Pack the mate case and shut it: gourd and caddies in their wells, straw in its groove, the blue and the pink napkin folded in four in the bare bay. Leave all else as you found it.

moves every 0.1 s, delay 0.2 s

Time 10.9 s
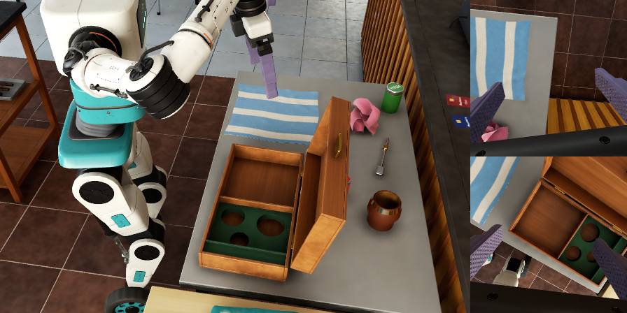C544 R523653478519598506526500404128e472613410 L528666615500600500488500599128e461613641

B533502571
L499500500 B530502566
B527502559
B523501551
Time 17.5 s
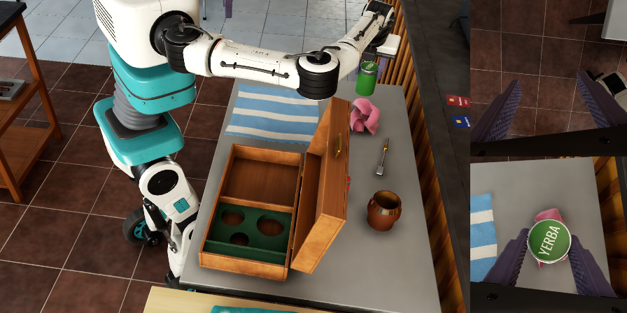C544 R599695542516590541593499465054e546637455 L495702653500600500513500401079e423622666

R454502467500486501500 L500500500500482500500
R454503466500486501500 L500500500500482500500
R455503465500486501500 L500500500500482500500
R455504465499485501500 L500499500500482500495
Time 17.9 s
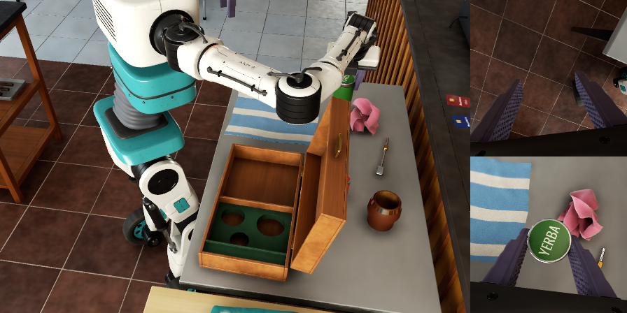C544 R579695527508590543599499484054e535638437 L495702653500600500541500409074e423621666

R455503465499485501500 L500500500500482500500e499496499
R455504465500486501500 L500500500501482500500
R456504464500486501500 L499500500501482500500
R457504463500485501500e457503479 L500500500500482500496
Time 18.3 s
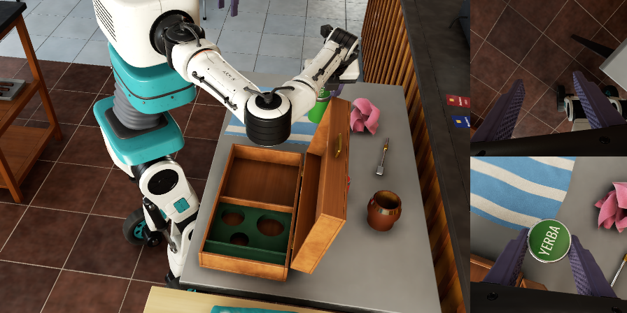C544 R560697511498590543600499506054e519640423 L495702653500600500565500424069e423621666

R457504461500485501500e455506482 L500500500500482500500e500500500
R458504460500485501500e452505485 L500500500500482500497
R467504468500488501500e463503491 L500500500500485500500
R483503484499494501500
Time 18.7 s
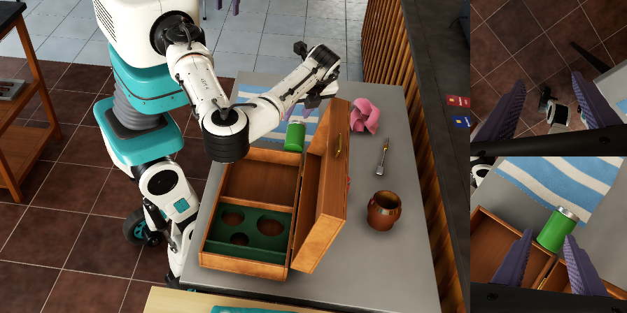C544 R541698495489590542596499527044e500642413 L495701653500600500583500444062e423620666

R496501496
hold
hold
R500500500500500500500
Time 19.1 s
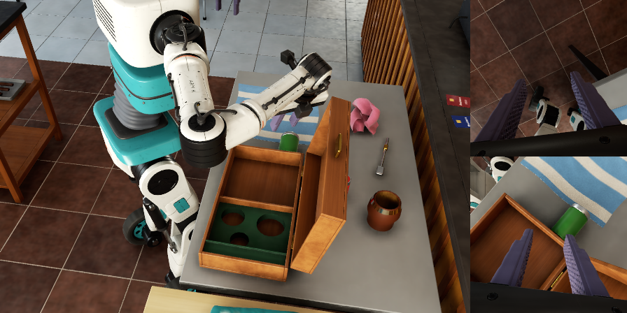C544 R535699489485590541594500535044e489642410 L495702653500600500588500453062e423620666

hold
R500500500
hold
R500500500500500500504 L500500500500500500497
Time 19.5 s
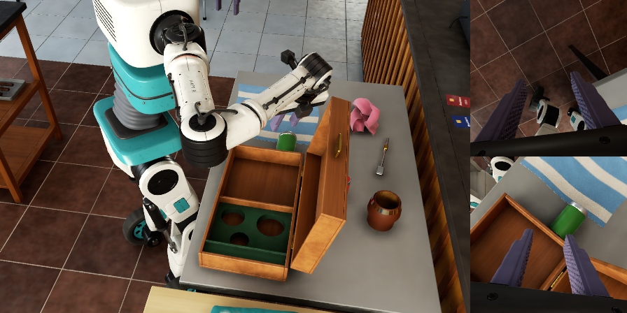C544 R535699489485590541594500535044e490642410 L495702653500600500588500453062e423620666

R502504503495502500500 L500500500500494500497
R504510508488505499509 L500499500500487500496
R504513512483506499500 L500500500500484500500
R504513512482506499504 L500500500500483500500
R505512511482506499500 L500500500500482500500
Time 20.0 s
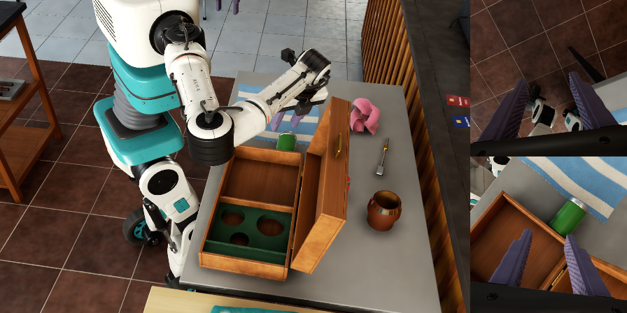C544 R536701490487593534595502532053e495641411 L495701653500600500592500461058e423620666

R505512511483506499505 L500500500500482500496
R504512512483506498500 L500500500500483500500
R504512511482507498504 L500500500500483500500
R504511511482507499500 L500500500500482500500
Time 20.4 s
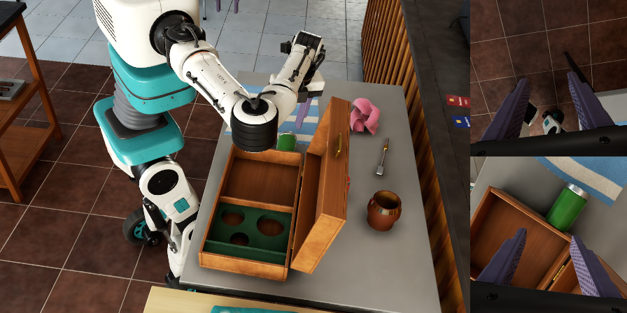C544 R538707495490599508597508521062e515640420 L495701653500600500599500487054e423620666

R504511511483506499505 L500500500500482500496e501497499
R504511511483506499500 L500500500500483500500
R504510511483506499504e533503549 L500500499499483500500
R503509512483506499500e529500551 L500500500499488500500
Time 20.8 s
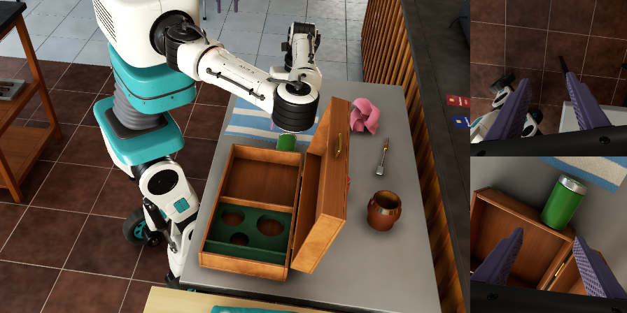C544 R539712500492598483599509509071e535642437 L495701653500600500599500514050e423619666

R503509512483506499504e524498551 L500500501500495500500e501497499
R503509512483506499500e520494553 Le500497500
R503509512483506499505e516491555
R504509512483506498500e512492555
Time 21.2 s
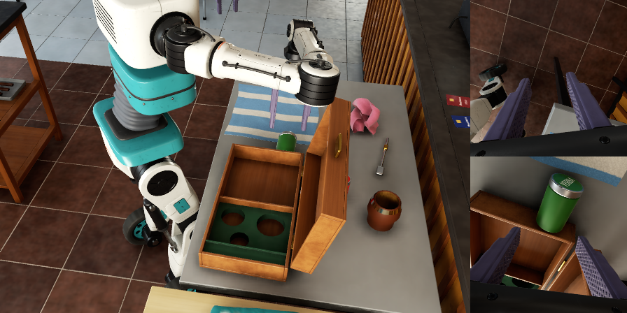C544 R541716505491590458600509497079e548643459 L495702653500600500595500532050e423619665

R503509512483506498504e506492556 L500500500e500500500
R503508512483506499500e502495556
R503508513484506499500e498502554
R502506510489504499500e497505537
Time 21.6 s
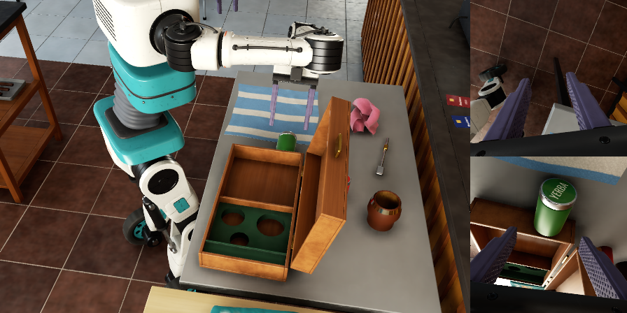C544 R542720511488576436599504486088e553639484 L495701653500600500595500531050e423618666

hold
hold
hold
R499510497500500500497
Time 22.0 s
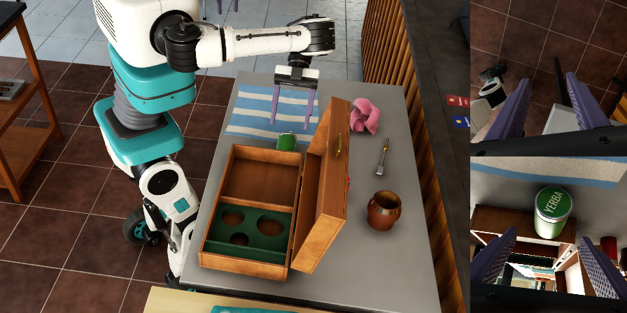C544 R543723515484564425598500479088e551641500 L495702653500600500595500531050e423619666

R499520494500500500493
R498524491
R498524491500500500497
R498524492
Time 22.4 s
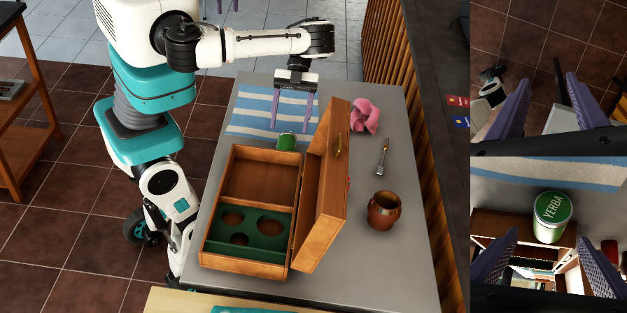C544 R543727513484564425598500480081e551643500 L495701653500600500595500531050e423619666

R498522493500499500483
R499513495
R500504499501499500483
R500500500501500500500
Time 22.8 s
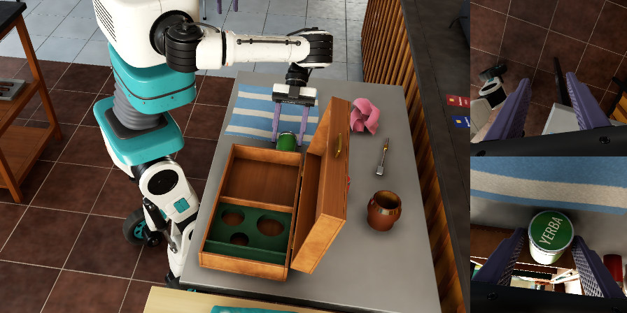C544 R542737509484564425598500480061e551649499 L495701653500600500595500531050e423619666

hold
hold
R501485503501500499500e501487500
R502469506502499499500
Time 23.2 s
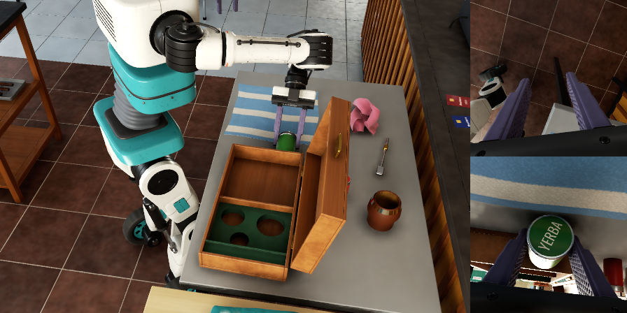C544 R542738509484564425598501480054e551650499 L495701653500600500595500531050e423619666

R503464505507496498500
R502467501512493498500
R502470497515492498500
R501475492515492499500
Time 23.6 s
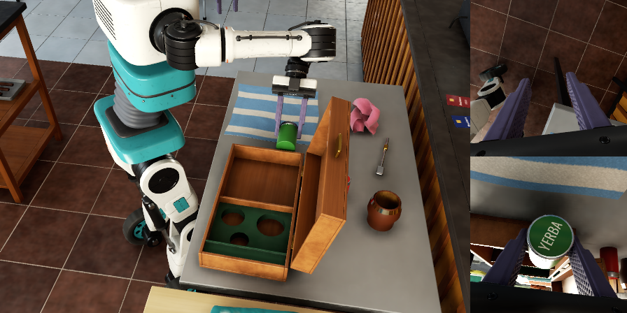C544 R542728511488569428599500483054e552641495 L495702653500600500595500531050e423618666

R500480486515492500500
R499483482515492500500
R498487478515492500500
R496490476515492501500
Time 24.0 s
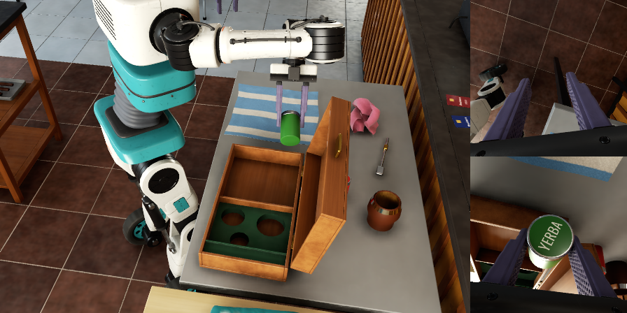C544 R543716507498584446600500496054e551630475 L495702653500600500595500531050e423618666

R494492473515492501500
R493494471515492501500
R491497469515492502500
R488499468515492503500e432535439
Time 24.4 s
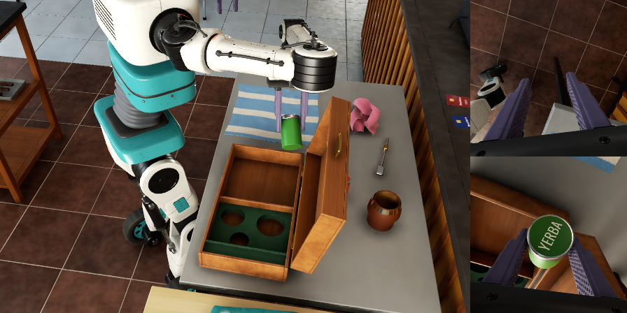C544 R542712497503595468600500509054e540630445 L495702653500600500595500531050e423618666

R486500468514492503500e423544449
R484500468514492503500e419544463
R482501468514492504500e418541477
R480502467514492505500
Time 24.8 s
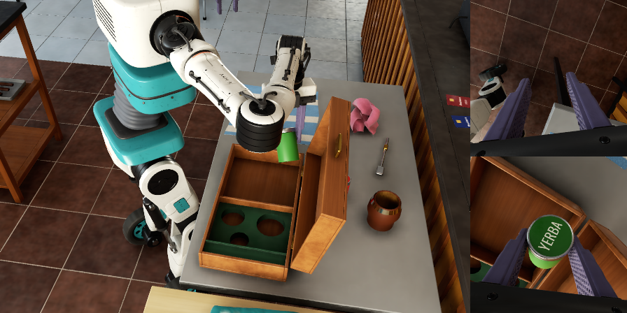C544 R537711483502600492598500521054e511645418 L495702653500600500595500531050e423619666

R479502469515492505500e430520498
R477502470514491505500e439502500
R476501471514491505500e450489502
R475500471514491506500e460481502
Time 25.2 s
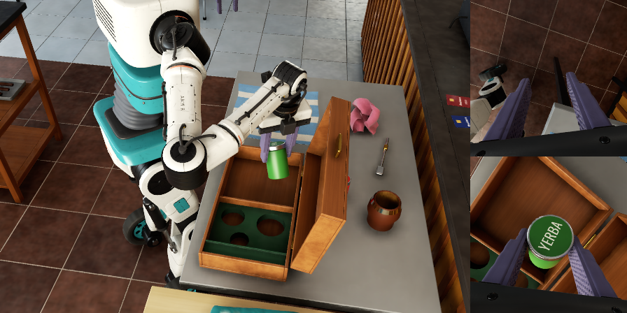C544 R529712469495599515594500533054e476659411 L495701653500600500595500531050e423619666

R474499472514491507500e471478502
R472499474513491507500e478474501
R471499475513492508500e487472500
R470499476513492508500e494474500
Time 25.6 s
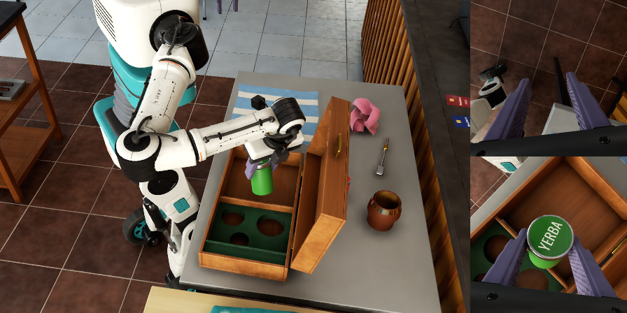C544 R518712456483592535589500545054e458652412 L495701653500600500595500531050e423619666

R472501478512491508500e502474498
R475506481511492507500e510475497 Le500500500
R485517488506495505500e512483497
R494525495e512496497
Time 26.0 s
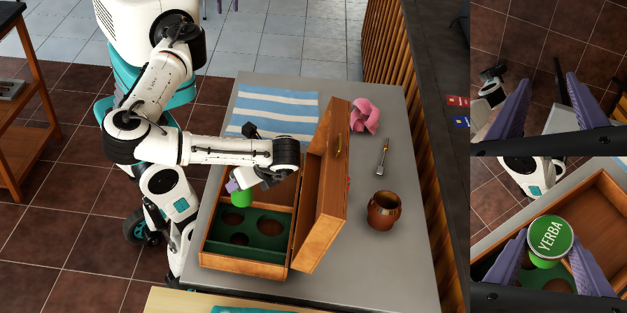C544 R505712446467581549583500556054e454641412 L495701653500600500595500531050e423618666

R498517499
hold
hold
hold
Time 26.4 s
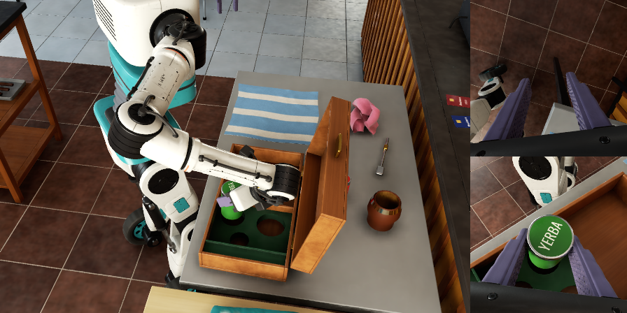C544 R501719443461576552580500559054e459637411 L496701653500600500595500531050e423618666

R501504498500500499500
R502508497500500498500
R502511498
R501513500
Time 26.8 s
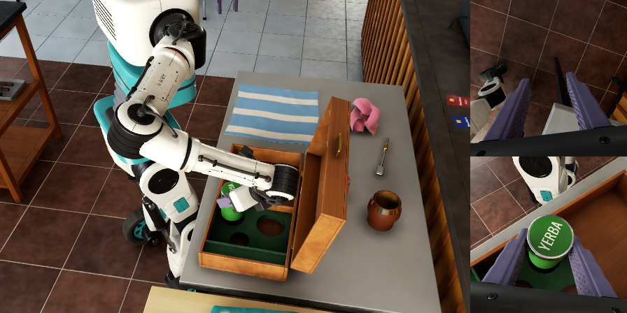C544 R501720442462577552580500559054e459637411 L495702653500600500595500531050e423618666

R500515500
R500514500
R500508500
hold
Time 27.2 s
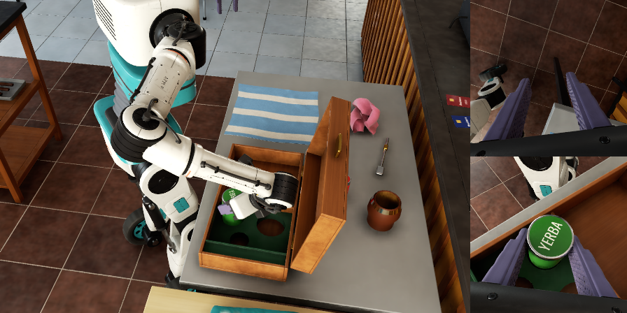C544 R502726442463577552580499560054e460639410 L495701653500600500595500531050e423618666

hold
R500500500500500500510
R500500500500500500513
hold
R500499500
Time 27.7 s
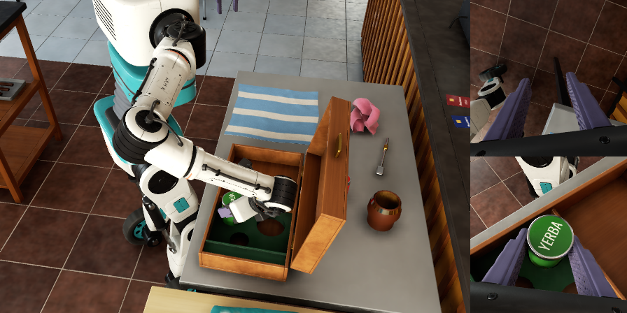C544 R502728442463577552580499559054e461640410 L495701653500600500595500531050e423618666

hold
R500495500
R500481500
R501466502499501500500
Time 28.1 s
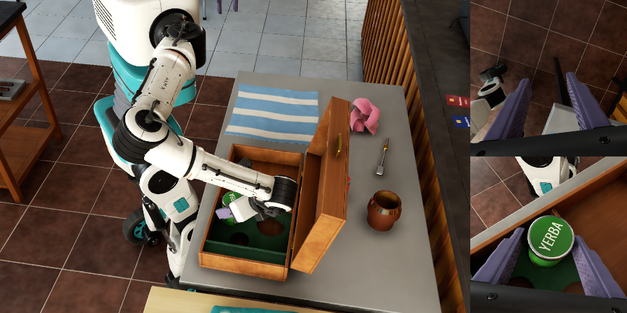C544 R502728442463577552580499559067e461640410 L495701653500600500595500531050e423618666

R510464512497504499500
R520469525496508497500
R528479535494511497500e499498500
R531487542493513496500
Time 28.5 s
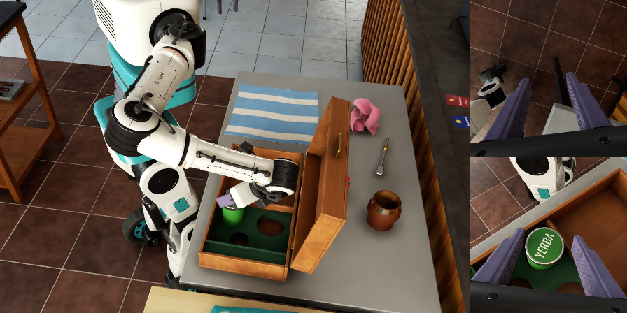C544 R504716444465579551582499557067e457635411 L495701653500600500595500531050e423618666

R532490545493513496500
R531489545494513497500
R530489545494512497500
R530488545493512497496
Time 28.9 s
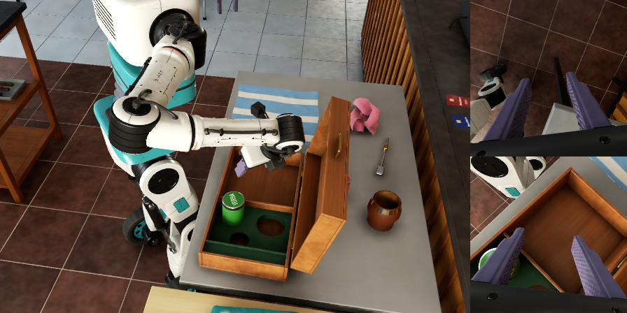C544 R516709461479586547591500542067e460634410 L495701653500600500595500531050e423618666

R531488545493512498500e547502498
R531489545494511498491e554505501
R533491543494511498500e562508507
R537493540493511499495e567509512
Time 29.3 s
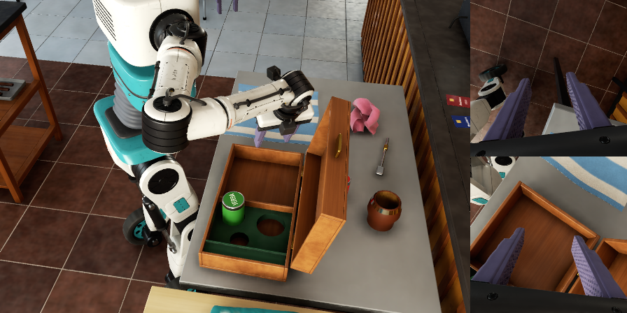C544 R529704481490591539597500525066e477633409 L495702653500600500595500531050e423618666

R541497536493511499500
R544501532494512499494
R548506525494511499500
R550511518493510500496
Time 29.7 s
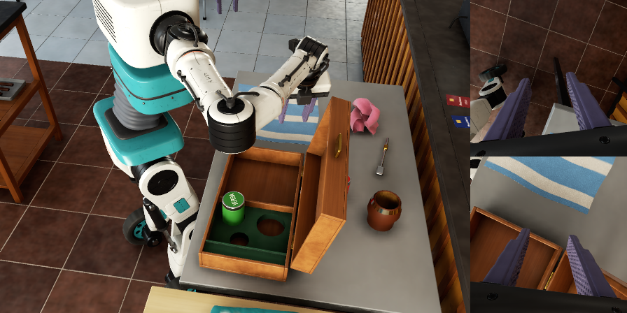C544 R545701499497595530600500510053e506637415 L495702653500600500595500531050e423619666

R552515511493510500500e539510529
R553517505494510499497e531507528
R552520500494510500500e527508528
R551522497494509500500e524509528
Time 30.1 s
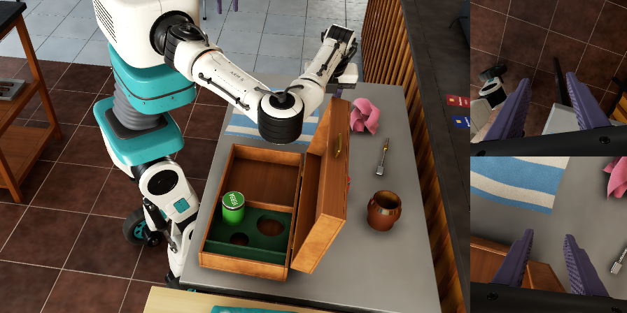C544 R566705508500598521600501494043e528643429 L495701653500600500595500531050e423619666

R551523495494508500500
R552523493494509500500
R551523492494509500500
R551522492494509500500
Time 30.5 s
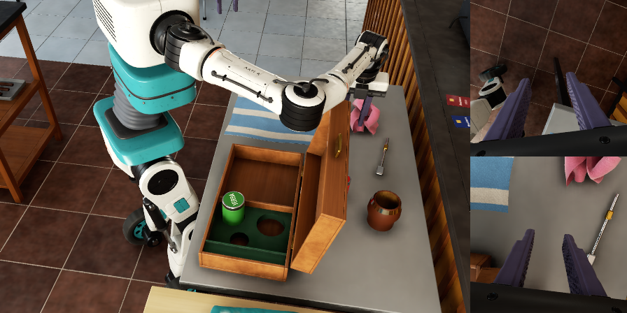C544 R589714508501599512598501480040e539647443 L495702653500600500595500531050e423619666

R547520493494509501500
R539516494494508501500
R523509496
hold
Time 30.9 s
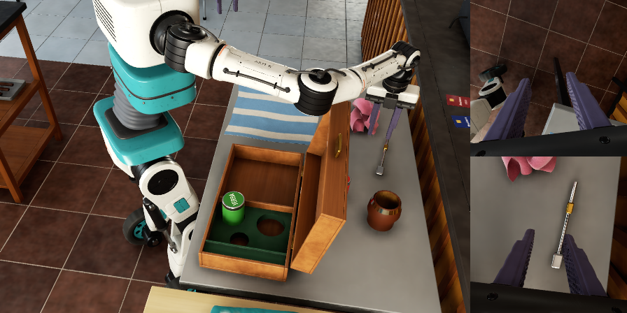C544 R610723506499600503594502467040e548651462 L495701653500600500595500531050e423619666

hold
hold
hold
hold
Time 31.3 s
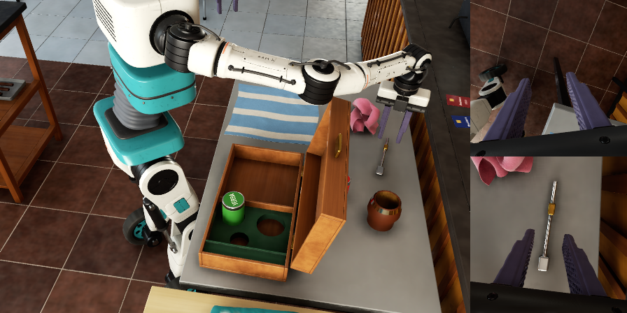C544 R616726506499600500593501463040e550652470 L495701653500600500595500531050e423619666

R500511499500500500495
R500521500500500500489
R500526501
R500526501500500499484
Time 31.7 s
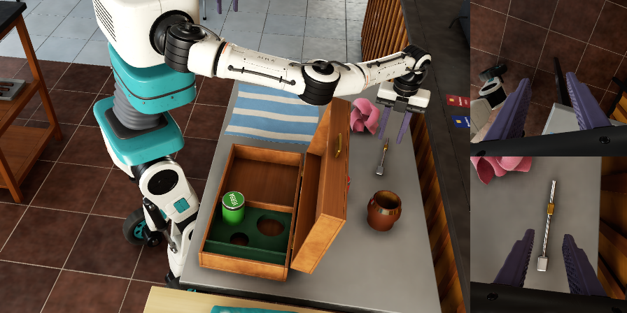C544 R616727505500600500593500463040e550653470 L495701653500600500595500531050e423619666

R501525501
R500523501500499500488
R500514501500500500500
R500505501500501500488
